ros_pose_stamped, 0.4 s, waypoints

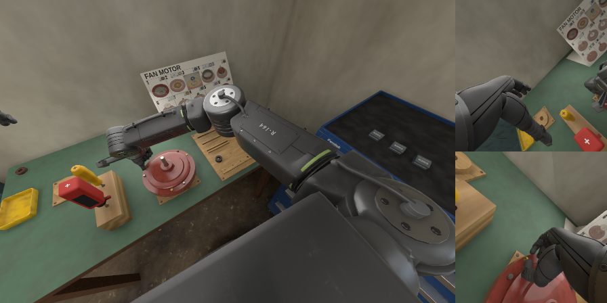R 539 111 63, -21 0 -98, 98 3 -21, 5, tips 15 26 91, 15 52 91, 5 36 62, -9 34 55, -17 33 50. L 502 271 347, 0 0 -100, -100 0 0, 81, tips 13 10 103, 18 -89 104, 3 -90 105, -11 -90 102, -24 -88 86. Base. Camera 120 -32 566, 53 -28 -80, -46 -89 0
right_pose: {position: {x: 0.5388, y: 0.1114, z: 0.0628}, orientation: {x: -0.693, y: -0.713, z: 0.075, w: 0.075}}
right_gripper: {position: 0.0051}
right_thumb: {thumb_x: 0.0146, thumb_y: 0.0264, thumb_z: 0.0906}
right_index: {index_x: 0.0151, index_y: 0.0518, index_z: 0.0915}
right_middle: {middle_x: 0.0048, middle_y: 0.0364, middle_z: 0.0624}
right_ring: {ring_x: -0.0085, ring_y: 0.0341, ring_z: 0.0553}
right_little: {little_x: -0.0174, little_y: 0.0328, little_z: 0.0501}
left_pose: {position: {x: 0.5021, y: 0.2709, z: 0.3475}, orientation: {x: 0.707, y: -0.707, z: -0.001, w: 0.001}}
left_gripper: {position: 0.0806}
left_thumb: {thumb_x: 0.0127, thumb_y: 0.0103, thumb_z: 0.1033}
left_index: {index_x: 0.0177, index_y: -0.0891, index_z: 0.1042}
left_middle: {middle_x: 0.0033, middle_y: -0.0896, middle_z: 0.1052}
left_ring: {ring_x: -0.0105, ring_y: -0.0901, ring_z: 0.1021}
left_little: {little_x: -0.0237, little_y: -0.0879, little_z: 0.0857}
base: {forward: 0.0000, left: 0.0000, turn_left: 0.000}

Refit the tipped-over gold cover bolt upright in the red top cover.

right_pose: {position: {x: 0.5394, y: 0.1113, z: 0.0525}, orientation: {x: -0.693, y: -0.713, z: 0.075, w: 0.075}}
right_thumb: {thumb_x: 0.0146, thumb_y: 0.0271, thumb_z: 0.0900}
right_index: {index_x: 0.0150, index_y: 0.0519, index_z: 0.0915}
right_middle: {middle_x: 0.0047, middle_y: 0.0364, middle_z: 0.0625}
right_ring: {ring_x: -0.0086, ring_y: 0.0334, ring_z: 0.0547}
right_little: {little_x: -0.0170, little_y: 0.0329, little_z: 0.0503}
left_pose: {position: {x: 0.5021, y: 0.2708, z: 0.3474}, orientation: {x: 0.707, y: -0.707, z: -0.001, w: 0.001}}
base: {forward: -0.0001, left: -0.0002, turn_left: 0.000}
